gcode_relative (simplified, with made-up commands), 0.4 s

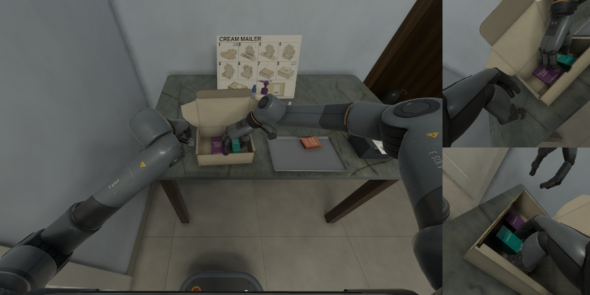R 606 -58 772, 11 0 -99, -7 100 -1, 33, tips 17 22 124, 26 71 125, 6 71 124, -15 71 121. L 529 129 868, 6 1 -100, -99 15 -6, 35, tips 17 -21 123, 26 -72 124, 6 -73 125, -15 -73 121. Base. Head 0 50. Camera 127 0 1332, 64 0 -77, 0 -100 0

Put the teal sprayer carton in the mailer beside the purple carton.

T1 G91 G1 X0.0 Y0.0 Z0.0 A0.0 B0.0 C0.0 S46.9
T1 M100 (thumb) 0.0 -2.8 0.0
T1 M100 (index) 0.3 3.8 0.0
T1 M100 (middle) 0.0 6.7 -0.1
T1 M100 (ring) -0.6 2.7 0.0
T2 G91 G1 X0.0 Y0.0 Z0.0 A0.0 B0.0 C0.0 S35.2
